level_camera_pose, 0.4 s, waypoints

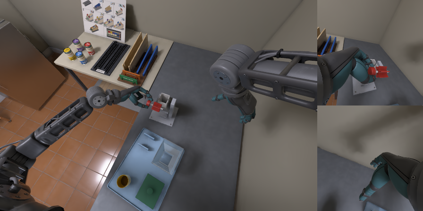R 255 432 212, -5 98 18, 87 13 -47, 96, tips 15 -12 123, 21 106 124, 4 106 125, -13 107 122. L -51 560 298, 74 60 -31, -39 0 -92, 25, tips 15 -24 125, 24 -64 126, 6 -64 125, -10 -43 56. Base. Head 22 63. Camera 804, 0 89 45, 100 0 0
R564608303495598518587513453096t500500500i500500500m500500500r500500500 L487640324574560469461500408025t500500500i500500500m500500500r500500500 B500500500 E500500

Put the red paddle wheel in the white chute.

L496643341574560471464500407010t503482496i498511497m499506497r500501501 E499500
